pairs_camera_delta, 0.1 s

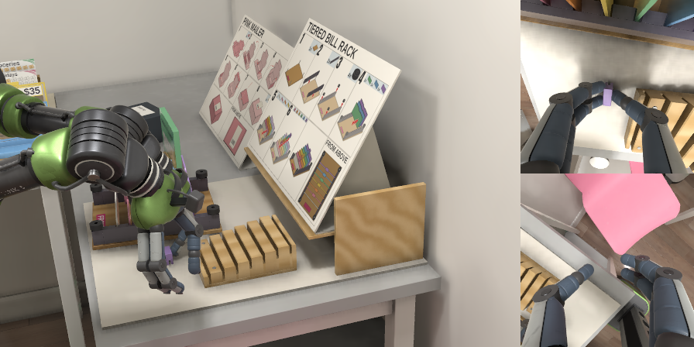R -112 145 1068, 27 92 28, -49 38 -78, 38, tips 0 -28 145, 12 27 146, -12 27 146. L -168 135 1335, -1 92 39, 97 -9 24, 7, tips 0 13 145, 12 -11 147, -12 -11 147. Base. Camera 691, -5 -91 -41

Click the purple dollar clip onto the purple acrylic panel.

R: position x=+0 y=+0 z=+0 grip=+1 thumb thumb_x=+0 thumb_y=+1 thumb_z=+0 index index_x=+0 index_y=+0 index_z=+0 middle middle_x=+0 middle_y=-1 middle_z=+0 | L: position x=+0 y=+0 z=+0 grip=-7 thumb thumb_x=+0 thumb_y=-29 thumb_z=-17 index index_x=+0 index_y=+22 index_z=-12 middle middle_x=+0 middle_y=+23 middle_z=-14 | base forward=+0 left=+0 turn_left=+0.0
